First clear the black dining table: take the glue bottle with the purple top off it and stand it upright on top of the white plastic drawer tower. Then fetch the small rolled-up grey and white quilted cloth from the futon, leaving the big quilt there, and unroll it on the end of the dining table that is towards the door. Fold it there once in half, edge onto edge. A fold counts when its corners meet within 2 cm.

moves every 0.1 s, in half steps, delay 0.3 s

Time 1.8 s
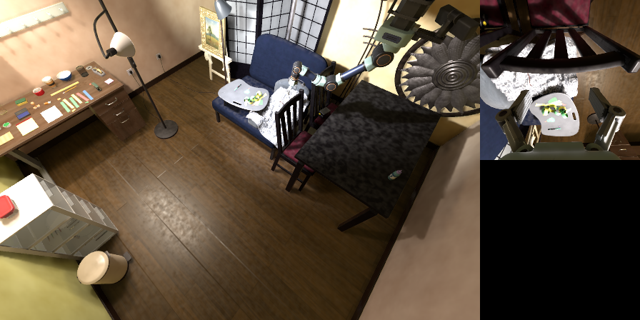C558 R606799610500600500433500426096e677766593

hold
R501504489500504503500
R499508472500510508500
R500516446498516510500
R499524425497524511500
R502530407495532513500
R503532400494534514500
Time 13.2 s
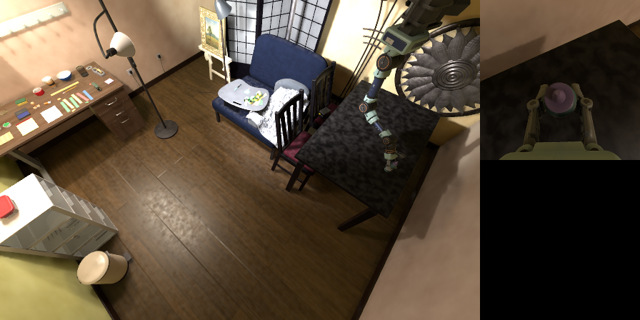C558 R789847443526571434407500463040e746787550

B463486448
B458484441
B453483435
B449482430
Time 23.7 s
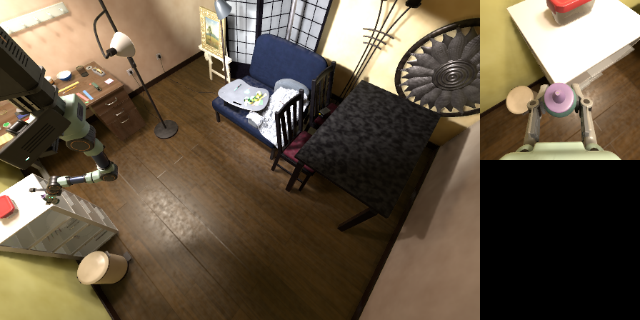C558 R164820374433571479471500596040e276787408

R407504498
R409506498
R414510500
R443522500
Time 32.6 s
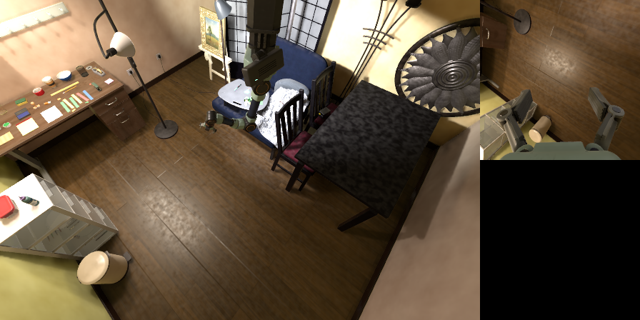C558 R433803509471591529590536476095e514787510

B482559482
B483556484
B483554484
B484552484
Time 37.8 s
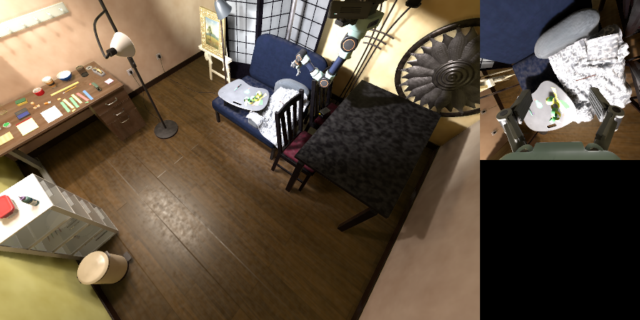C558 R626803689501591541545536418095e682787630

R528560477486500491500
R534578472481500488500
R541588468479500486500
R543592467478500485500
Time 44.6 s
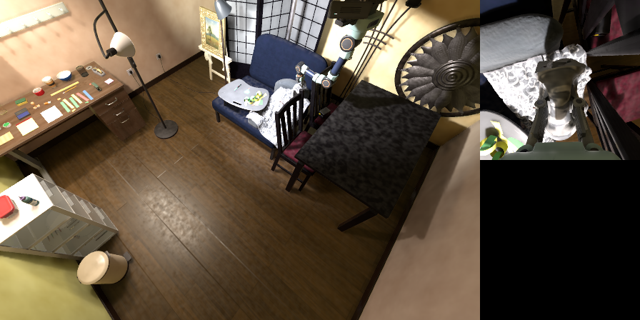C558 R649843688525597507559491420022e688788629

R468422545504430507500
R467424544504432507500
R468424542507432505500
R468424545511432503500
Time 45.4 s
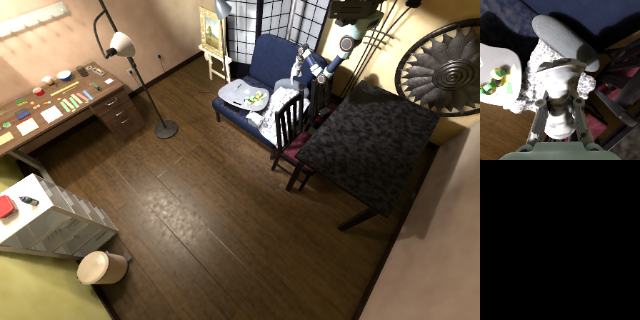C558 R635807707499597524600500501021e679785641

R470426544521436497500
R468422545523436495500
R467422544526436493500
R467422544529438493500
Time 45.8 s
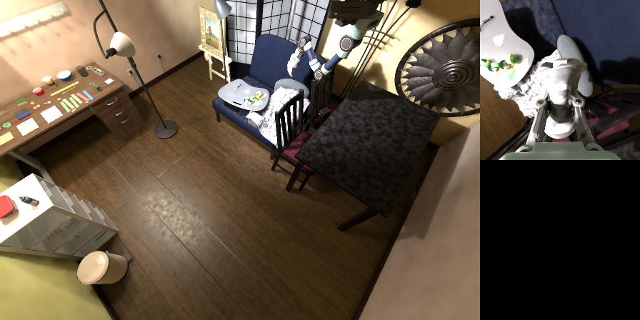C558 R628791716486594532588497547021e674782649

R473428541529442493500
R474434537529446493500
R477446529522456494490
R483462520516470497500
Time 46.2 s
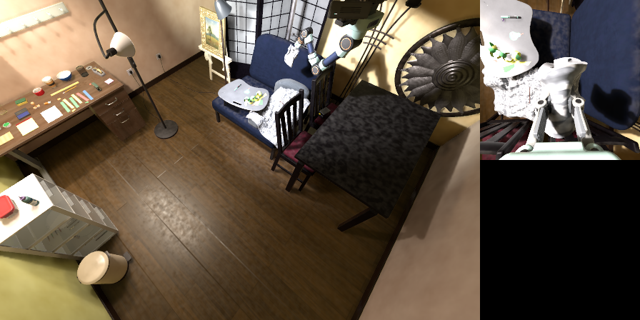C558 R621773726473588539557482580020e668776659

R494482511509484498500
hold
hold
R500502500501498499500
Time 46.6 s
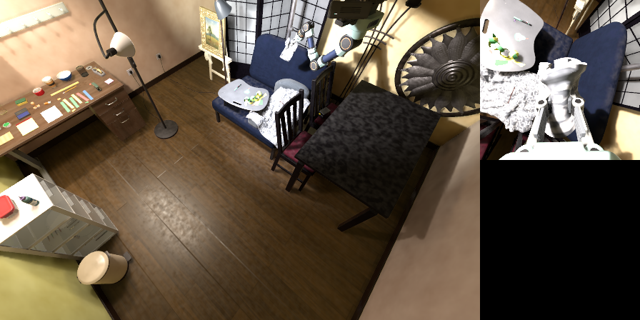C558 R616762732463583543529467590019e665772666

hold
hold
hold
R500500500501496499500
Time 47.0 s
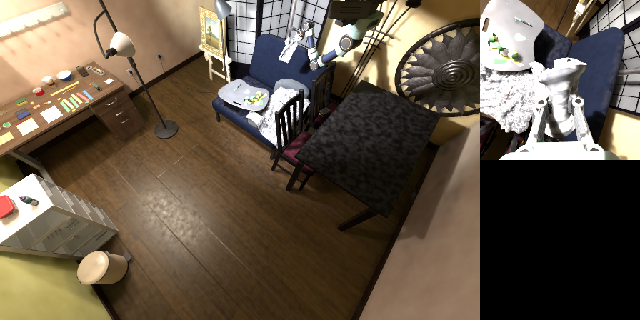C558 R616761733463582543527465590019e665771666

hold
R500500500501498499500
hold
hold
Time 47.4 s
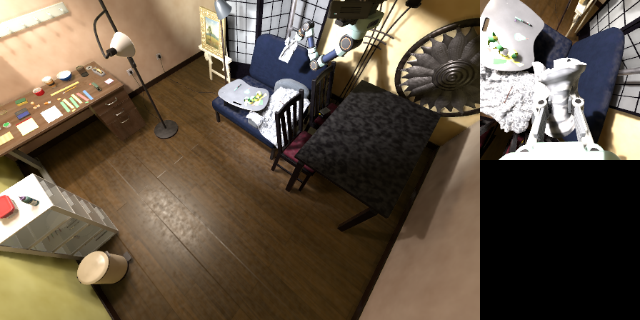C558 R616761733463582543527465590019e665771666

hold
hold
hold
hold
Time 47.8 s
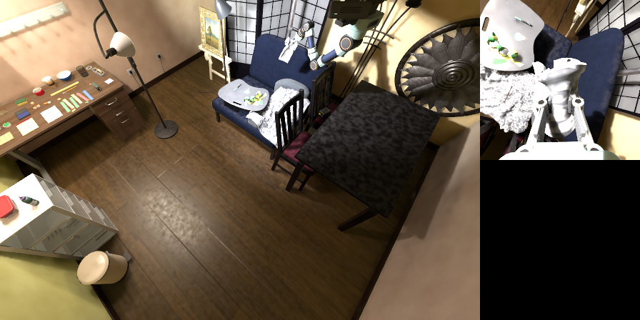C558 R616761733463582543527465590019e665771666

hold
hold
hold
hold
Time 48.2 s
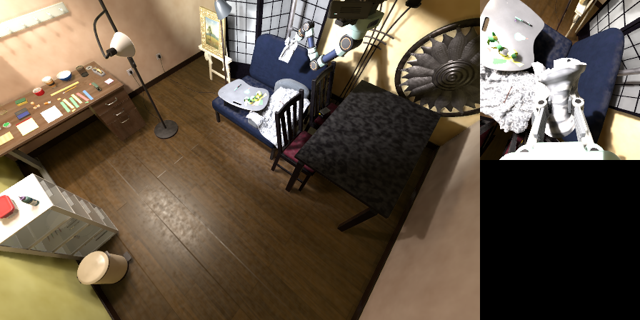C558 R616761733463582543527465590019e665771666

hold
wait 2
B501502502
B504507508
B507514517
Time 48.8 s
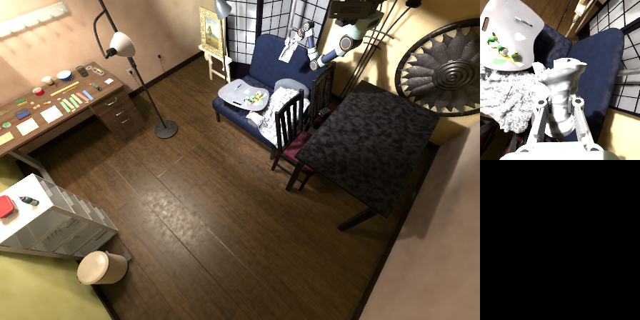C558 R616761733463582543527465590019e665771666

B511522526
B514528534
B516535541
B518540548
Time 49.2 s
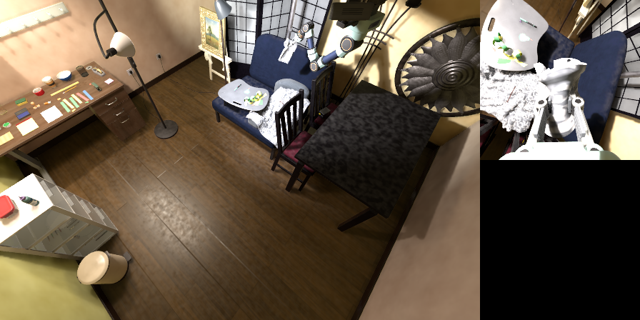C558 R613761726461582542524465591019e665771662

B521546555
B523552561
R500500497 B524555564
B526559570
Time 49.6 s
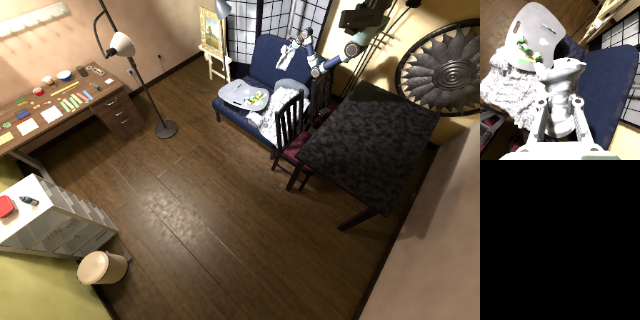C558 R603761697456582537512465593019e663772643

B527563574
B527565576
B527564575
B528565577
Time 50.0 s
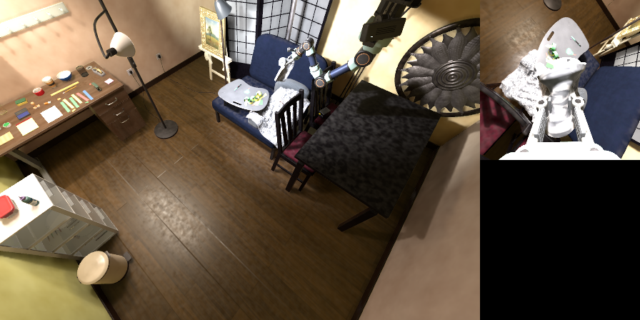C558 R595761650450582527493464593019e665771611

B528564576
R501500501 B527563574
B526561571
B524557568
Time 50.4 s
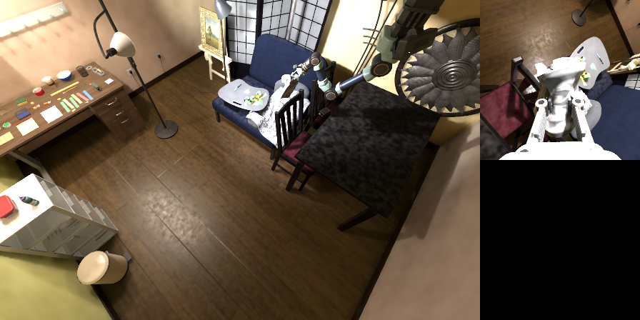C558 R599761596445582515471464589019e675772574

B523554565
B522549558
B520544552
B518539546
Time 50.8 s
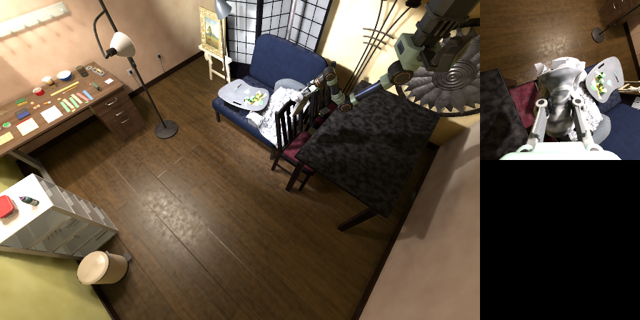C558 R613761548443582503453464581019e693772542

B516533540
B513527532
B509520524
B506513515
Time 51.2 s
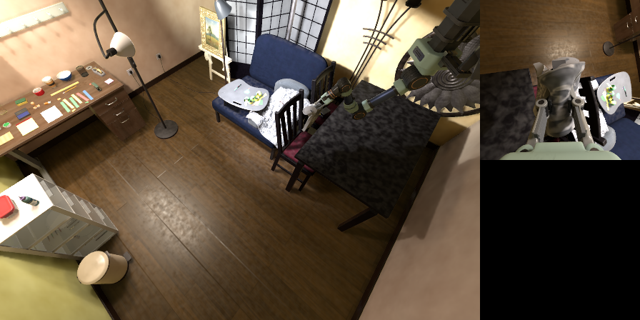C558 R630761517443582494441464573019e711772522

B503505507
hold
R499500501500496497500
hold
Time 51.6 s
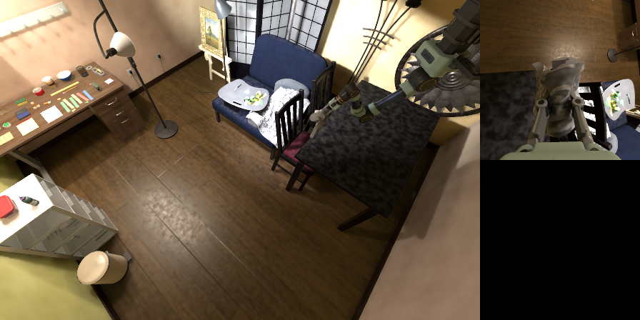C558 R638761505443582490437464569019e720772514

hold
hold
hold
hold
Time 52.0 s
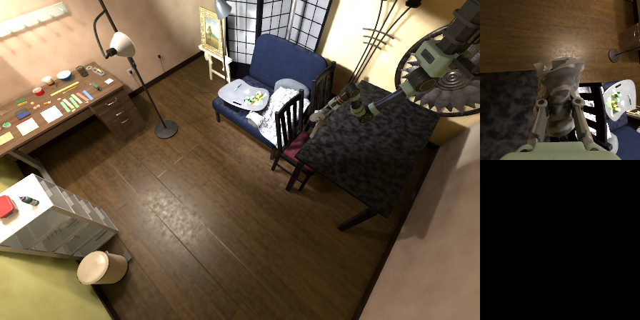C558 R637761505444582490436465568019e720771514

hold
hold
hold
R507518502500498497500
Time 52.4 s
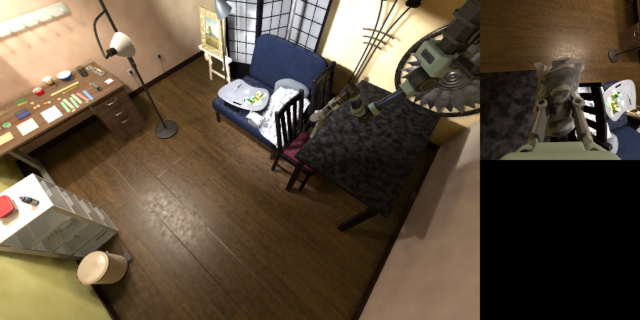C558 R638761505444582490436465568019e720771513

R515538505500498494500
R525564507501498489500
R532582509501496486500
R536594510499496484500
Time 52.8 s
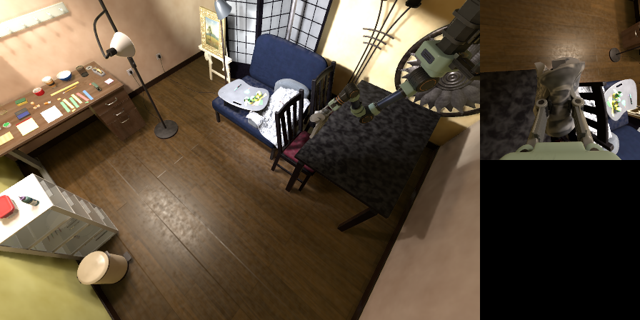C558 R638764505445583490436466568019e721772514

R539600510501498483500
R539598510501500483500
R539598510499500482500
R539598510499502484500
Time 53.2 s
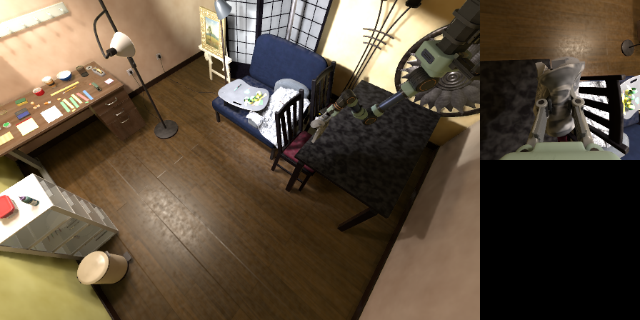C558 R645782507453588490432472568019e731778515

R541600509499500484500
R541596503502500487500
R541592498503502492500
R546586485507502499500
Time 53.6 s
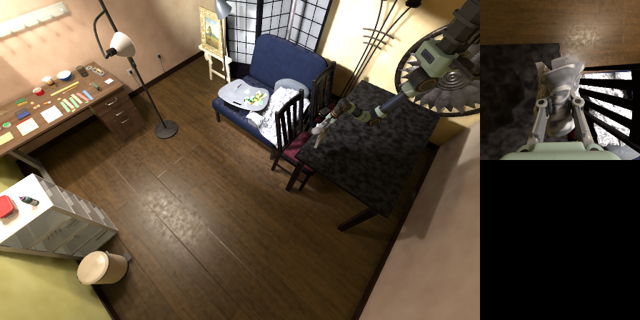C558 R654804509464593491431480569019e742783516

R545580475510504505500
R546572467512504511500
R546566461513504515500
R547562460512504516500
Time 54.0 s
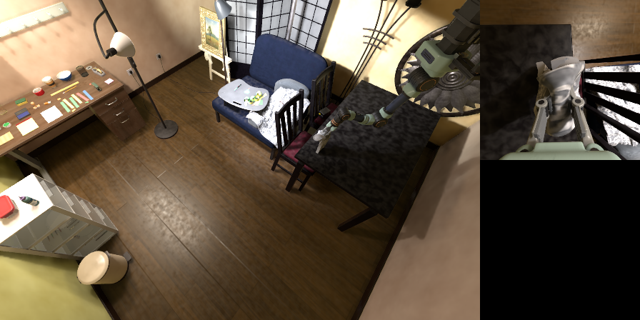C558 R663824508467594496431479569019e755787516

R544560460511504515500
R540556464511504512500
R539556465509504510500
R539556465507502507500
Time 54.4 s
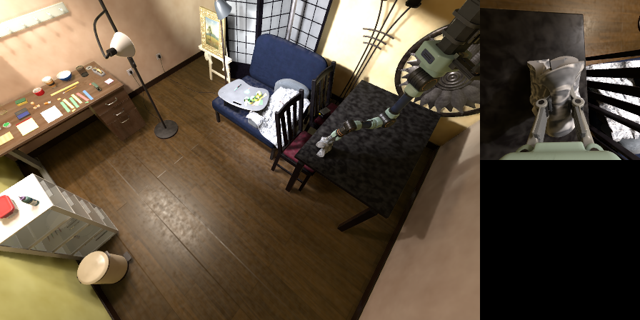C558 R673839499458590506436466569019e770788516

R537552466507502507500
R531544472505502506500
R525532480504500504500
R513518488503500503500
